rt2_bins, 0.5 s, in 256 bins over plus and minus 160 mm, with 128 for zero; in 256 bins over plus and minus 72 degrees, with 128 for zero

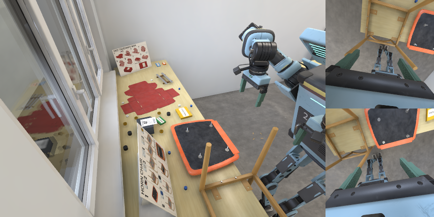R 383 -167 470, 0 0 -100, -1 -100 0, 110. L 390 166 467, 0 0 -100, 0 -100 0, 110. Base. Camera 888 387 945, -14 -77 -62, -97 23 -6

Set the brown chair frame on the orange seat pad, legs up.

0 128 128 128 128 128 128 0 128 128 128 128 128 128 0 142 179 128
